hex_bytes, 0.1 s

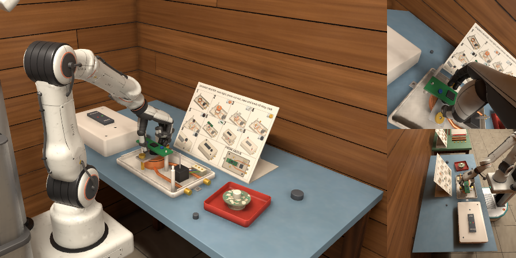R -143 697 1406, 0 100 0, 72 1 70, 62, tips 21 25 177, 34 108 178, 9 108 178, -14 59 86, -31 57 79. Base. Camera 787, 1 41 91, 100 -2 0

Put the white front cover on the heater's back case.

80080080080080080089E800800800800800800800800800800800800800800800800800800
